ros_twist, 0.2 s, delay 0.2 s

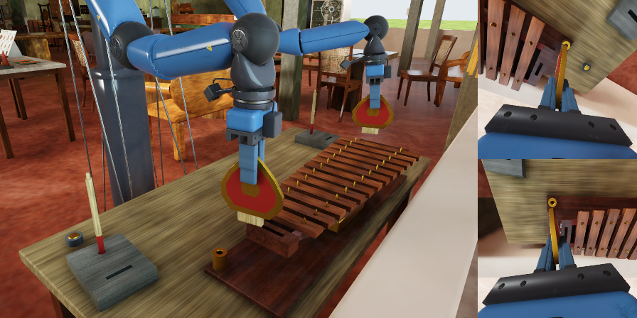R 630 -236 240, 0 0 -100, -19 98 0, 12. L 616 427 236, 15 5 -99, -31 95 0, 12. Base. Camera 953 -673 503, -58 71 -40, 78 63 1

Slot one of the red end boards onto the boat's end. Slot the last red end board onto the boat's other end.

right_twist: {linear: {x: 0.046, y: 0.044, z: 0.010}, angular: {x: 0.03, y: 0.00, z: -0.28}}
right_gripper: {position: 0.000}
left_twist: {linear: {x: 0.097, y: -0.067, z: 0.022}, angular: {x: 0.00, y: 0.01, z: -0.56}}
left_gripper: {position: 0.000}
cmd_vel: {linear: {x: 0.000, y: 0.000}, angular: {z: 0.00}}
